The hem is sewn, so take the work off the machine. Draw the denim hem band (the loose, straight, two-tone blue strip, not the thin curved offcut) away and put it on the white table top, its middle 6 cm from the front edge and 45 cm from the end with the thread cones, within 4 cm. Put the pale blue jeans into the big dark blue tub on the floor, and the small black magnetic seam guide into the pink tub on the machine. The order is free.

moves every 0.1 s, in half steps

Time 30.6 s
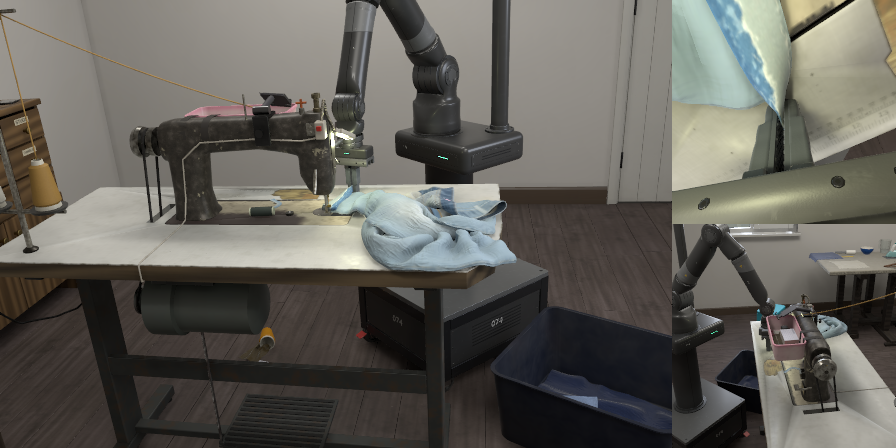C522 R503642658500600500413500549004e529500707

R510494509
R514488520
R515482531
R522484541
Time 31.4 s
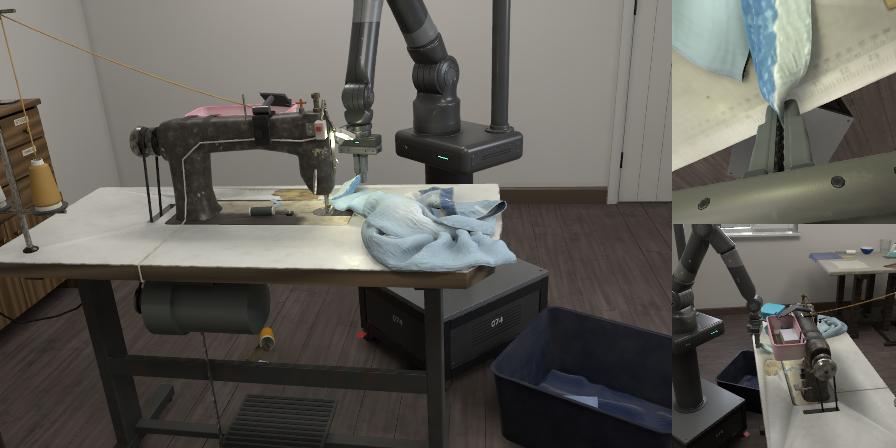C522 R508638671497600497408498539004e534493715

R464492513488440515500
R452494503487432517500
R451494499485430518500
R451494499484430521500
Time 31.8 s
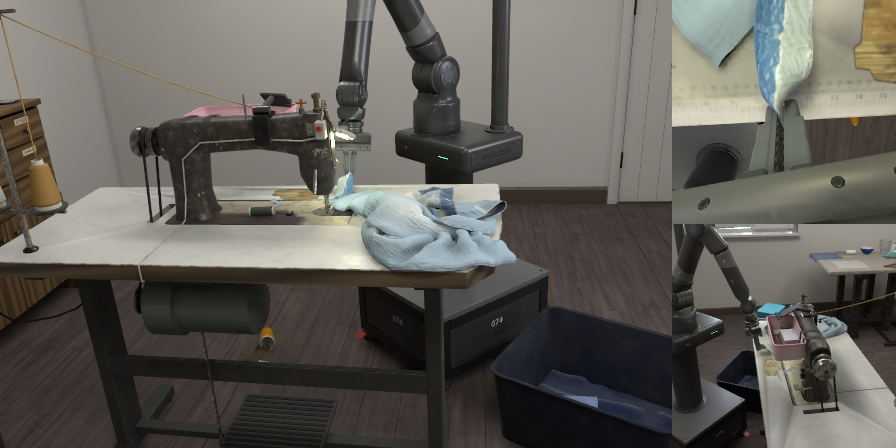C522 R499637672489598484401488492004e531492723

R449494502484430521500
R445494501486432520500
R434496501487432522500
R419502500486436526500
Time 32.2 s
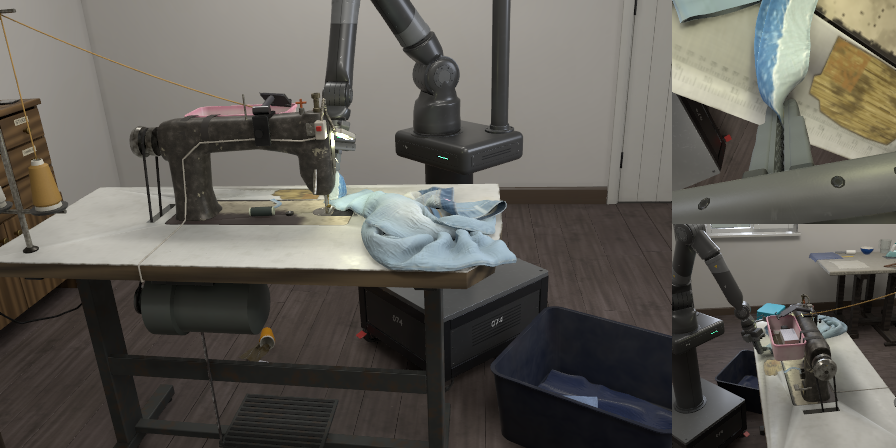C522 R486636673486594468420470448004e521494734

R404506501485442529500
R395506505487450528500
R389506507489460528500
R388506509492472520500
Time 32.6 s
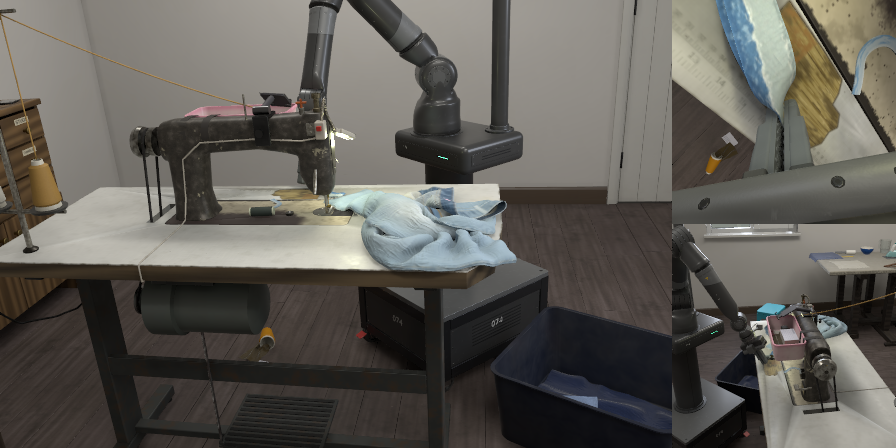C522 R465638674481588456448453429004e506503748

R387504512496484512500
R384500515498494507500
R387498516
R385498517
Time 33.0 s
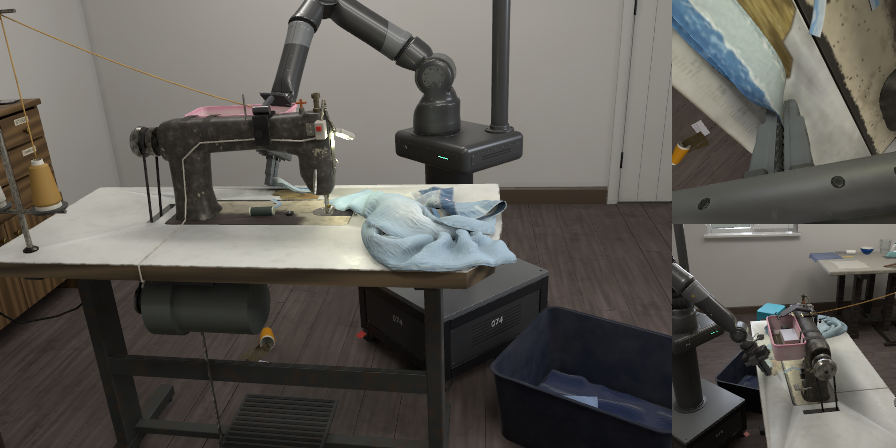C522 R441638678480586454454450427004e491519769

R385498519499502503500
R387498516
R387498518
R387500518
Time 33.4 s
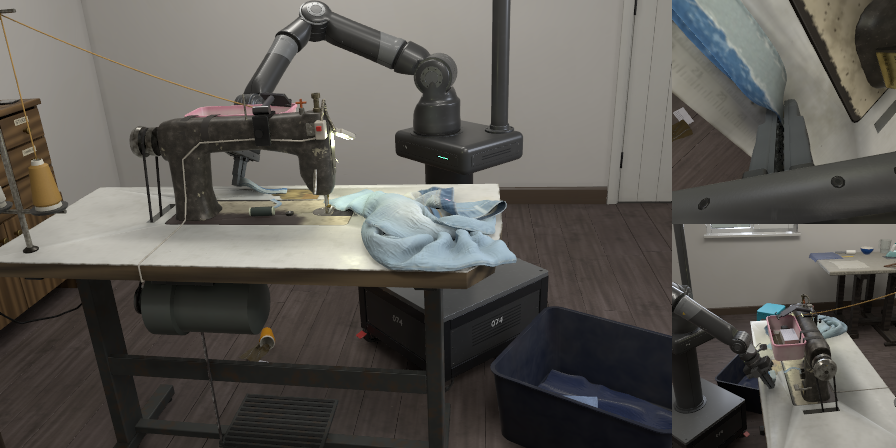C522 R417638682479586454454450427004e482537779

R391500517500502504500
R405500514
R426500512
R450502510
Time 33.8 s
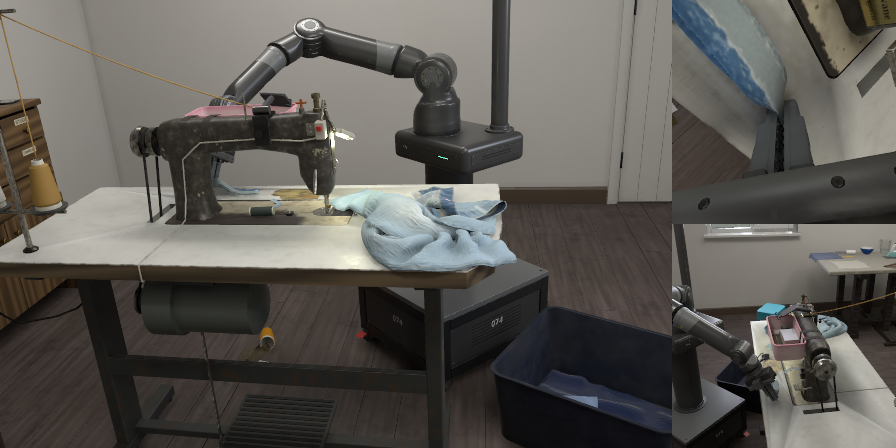C522 R399639685478586454454449427004e477549779

R472500504500500500500
R487500500
hold
hold
hold
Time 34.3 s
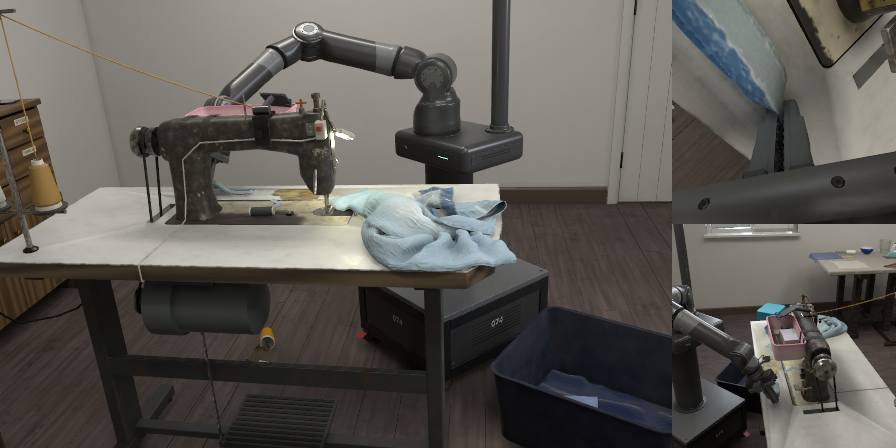C522 R397639685478586454454449427004e476552778

R500498500500500500522
hold
hold
hold
hold
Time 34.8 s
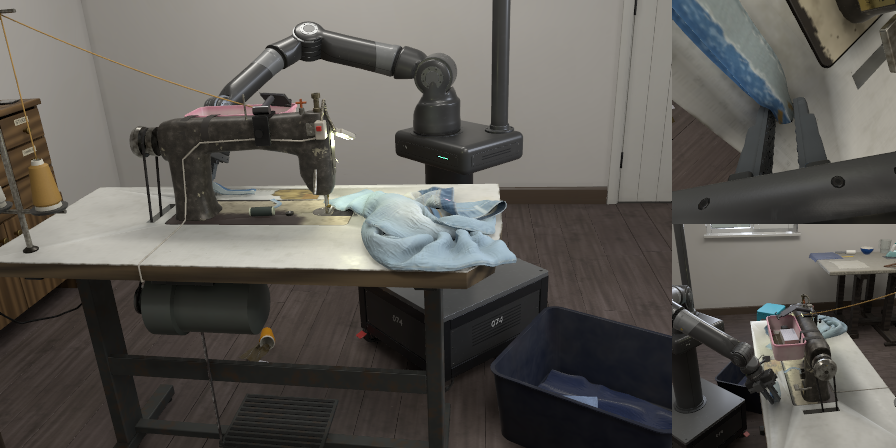C522 R397639685478586454454449427024e476552778

hold
hold
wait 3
R498496501500500500504
R497488503500500500515
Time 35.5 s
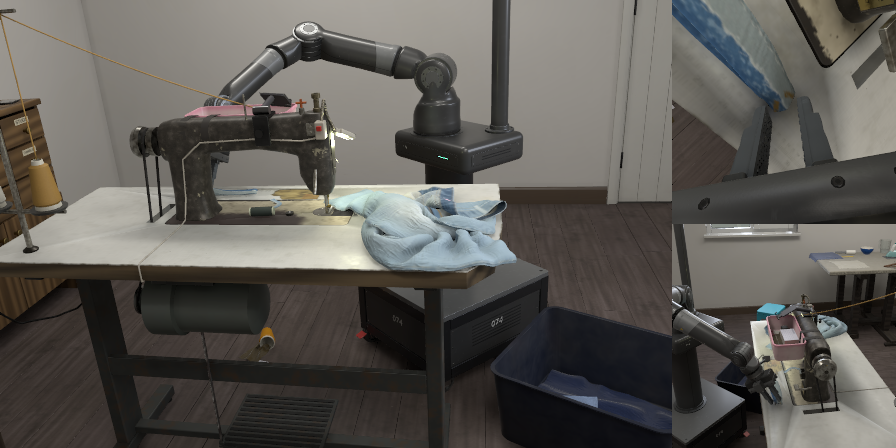C522 R396638685478586454454449427026e476552778

R495476510
R496466518500502500517
R506460534497508492500
R520460544494520483504
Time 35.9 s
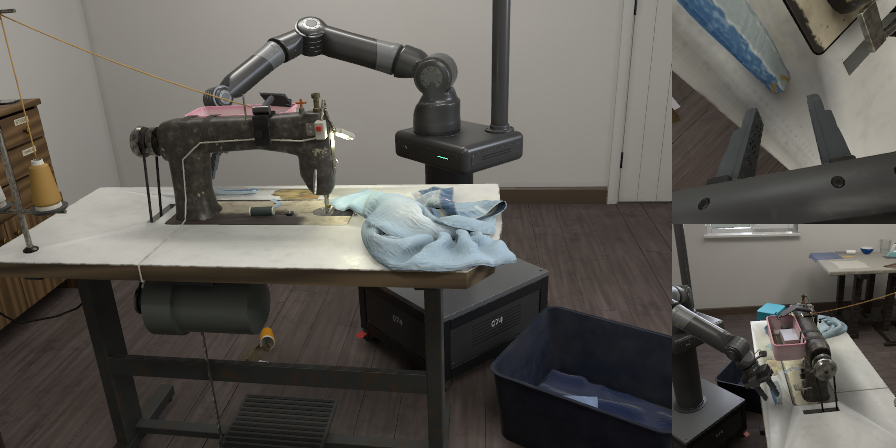C522 R397631691479586454449450430043e478549781

R537470537484542463500
R555482516478562446495e520476531
R562490505476574434500
R562492501475576432496
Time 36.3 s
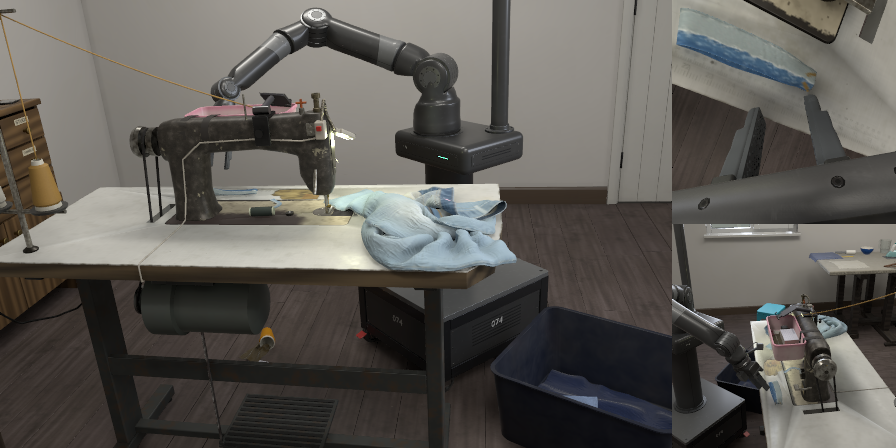C522 R408627694489584447410470470036e483543788

R562496501478576429500
R564496500482576428500
R563498496485574425500
R563498496486572422500
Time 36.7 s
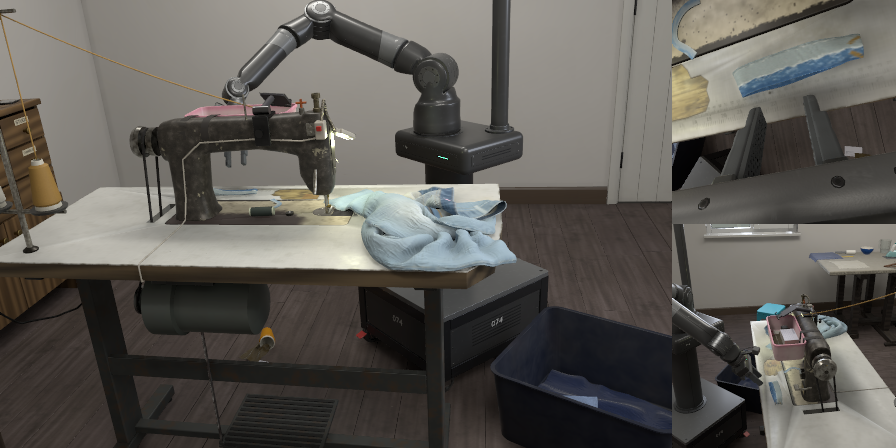C522 R421627693501579439405520525036e486537791

R563500496489568419500
R562500494492566420500
R561502492496566419500
R561504492499564415500
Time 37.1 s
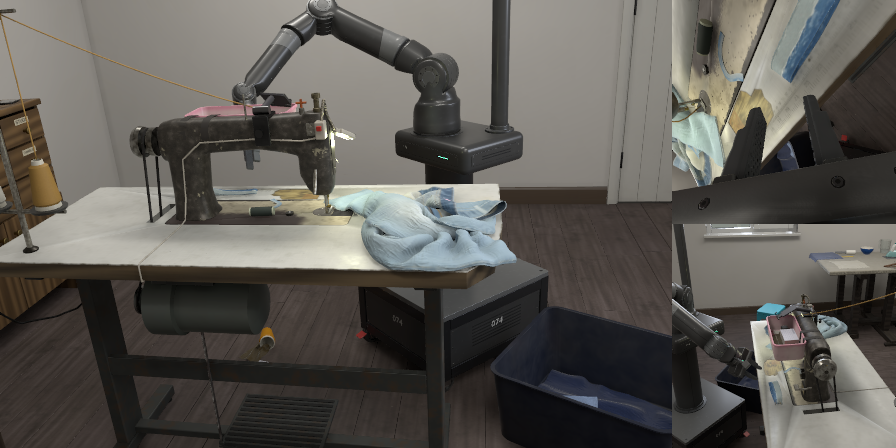C522 R434627692513571431453566559036e489534792

R561506492502560414500e503492497
R560506491506558412500e499494492
R562506490509556409500
R559506487511554409500
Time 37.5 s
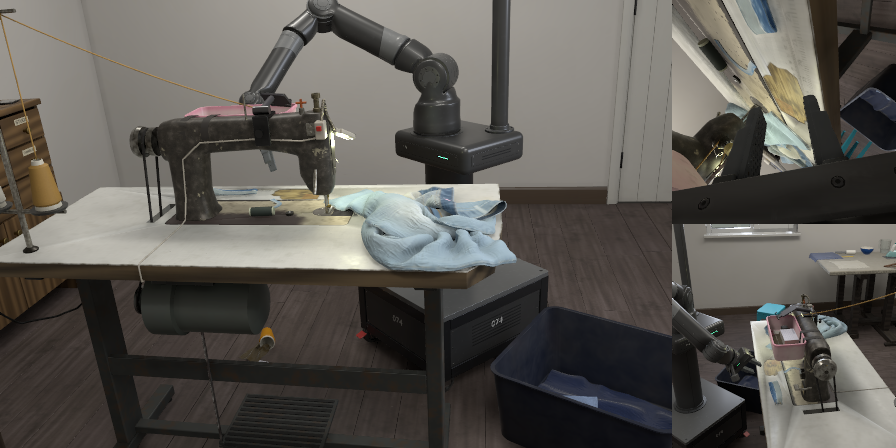C522 R447628690525561425527570566036e489532790

R558510483511552409500
R557512475514552410500
R554516461518552410500
R548520444518552417500
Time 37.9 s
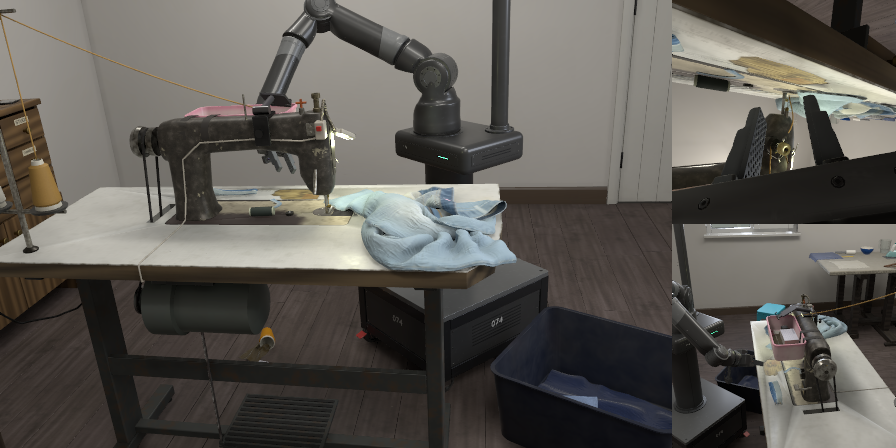C522 R458631683532550419583526549036e487531784

R529524423510560435500e481528490
R510522411502566459500
R500522413497558480500
R497522418497540492500
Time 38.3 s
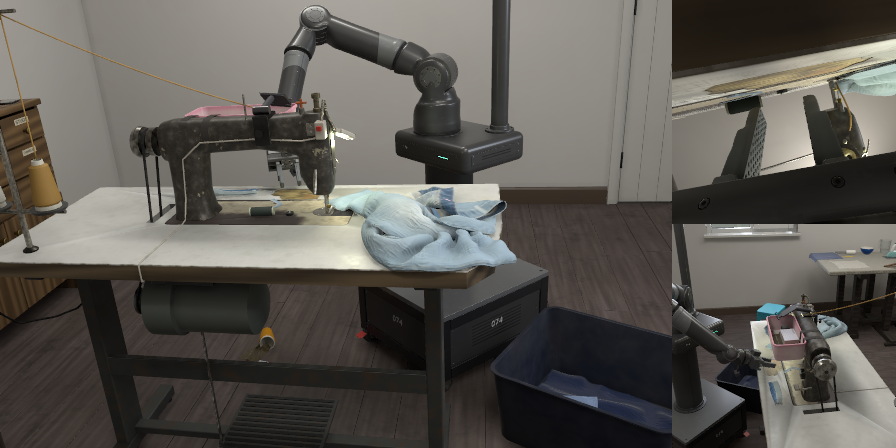C522 R460636665509544411599499510036e483541786

R499518422497520499500
R501510423
R501504423
R503500422
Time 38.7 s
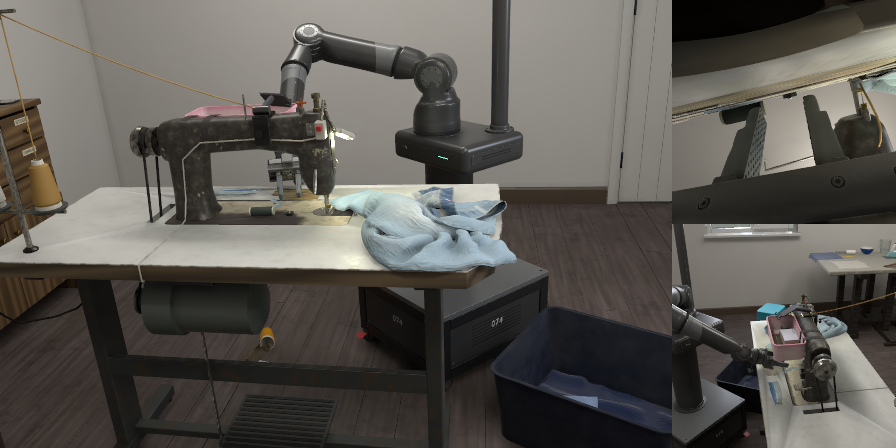C522 R460639648505544410600500505036e477554782

R506498423
R505498428
R503500444
R501500463
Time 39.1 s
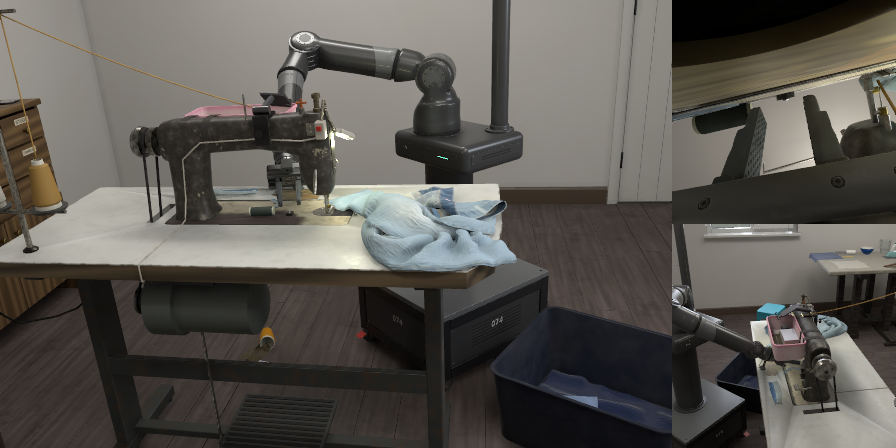C522 R461639635505544410600500505036e473559772

R500500483
hold
R500498500
hold
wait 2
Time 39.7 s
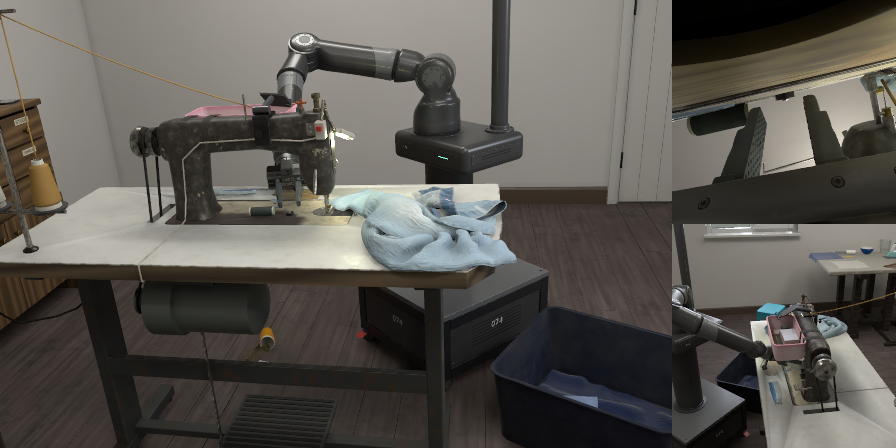C522 R461639634505544410600500505036e473560770

R501500491
R501500480500500500495
R504500464
R503500456
